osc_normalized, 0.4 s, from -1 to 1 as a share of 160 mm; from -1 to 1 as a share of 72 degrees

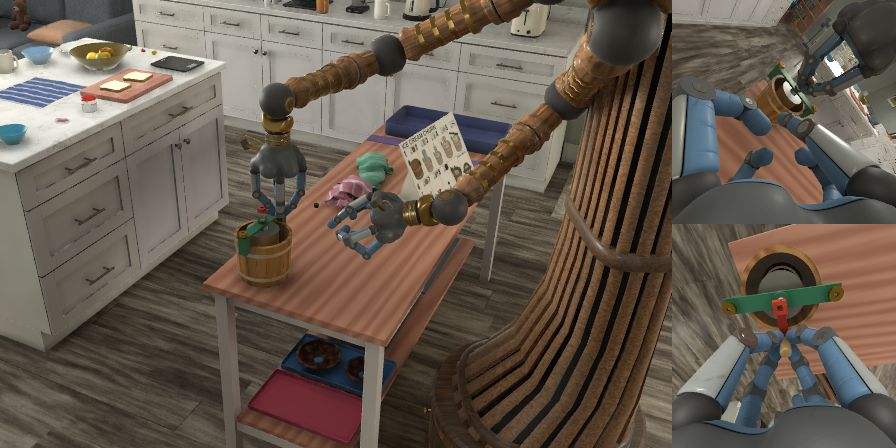R 726 -43 864, 0 0 -100, -99 -12 0, 8, tips 0 -14 179, 17 0 179, 0 14 179, -12 0 178. L 589 25 861, 92 -25 -31, 30 -8 95, 15, tips 0 0 178, 34 0 132, 0 -34 132, -34 0 132. Base. Camera 615 1502 1714, -2 -87 -50, -100 1 2

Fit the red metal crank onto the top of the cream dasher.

[-0.001, -0.001, -0.054, 0.000, 0.000, 0.000, 1.00, 0.000, 0.000, 0.000, 0.000, 0.000, 0.000, 0.000, 0.000, 0.000, 0.000, 0.000, 0.000, 0.000, 0.000, 0.000, 0.000, 0.000, 0.000, 0.85, 0.000, 0.000, 0.000, 0.000, 0.000, 0.000, 0.000, 0.000, 0.000, 0.000, 0.000, 0.000, 0.000, 0.000, 0.000]
